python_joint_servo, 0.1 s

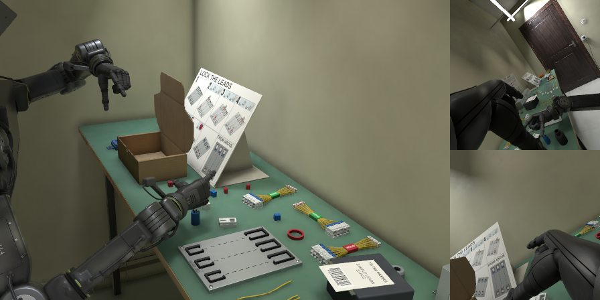R joints 7 30 -3 114 84 -30 32, 534 -156 109, 27 96 -9, 94 -24 25, 61, tips 13 -11 103, 13 89 104, 5 37 62, -9 34 56, -18 33 50. L joints 87 53 -58 133 96 -43 24, 370 5 277, 6 -56 -83, -37 75 -54, 61, tips 13 11 103, 13 -89 104, 5 -37 63, -9 -33 56, -18 -33 50. Torso joints 584. Base. Camera 224 -1161 593, 34 87 -36, 94 -35 3
right.servo_j([0.117, 0.527, -0.053, 1.997, 1.460, -0.523, 0.554])
right.gripper.move(0.061)
right.move_thumb(0.013, -0.011, 0.103)
right.move_index(0.013, 0.089, 0.104)
right.move_middle(0.005, 0.037, 0.062)
right.move_ring(-0.009, 0.034, 0.056)
right.move_little(-0.018, 0.033, 0.050)
left.servo_j([1.512, 0.928, -1.006, 2.322, 1.670, -0.756, 0.413])
left.gripper.move(0.061)
left.move_thumb(0.013, 0.011, 0.103)
left.move_index(0.013, -0.089, 0.104)
left.move_middle(0.005, -0.037, 0.063)
left.move_ring(-0.009, -0.033, 0.056)
left.move_little(-0.018, -0.033, 0.050)
torso.move(0.584)
base.move(0.000, 0.000, 0.000)

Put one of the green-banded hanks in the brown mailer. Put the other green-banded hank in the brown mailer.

right.servo_j([0.118, 0.529, -0.054, 1.997, 1.460, -0.523, 0.555])
right.move_thumb(0.013, -0.010, 0.103)
right.move_index(0.014, 0.089, 0.104)
right.move_middle(0.005, 0.036, 0.063)
right.move_little(-0.018, 0.032, 0.050)
left.servo_j([1.743, 0.837, -1.241, 2.297, 1.690, -0.837, 0.197])
left.move_thumb(0.013, 0.010, 0.103)
left.move_little(-0.018, -0.032, 0.050)
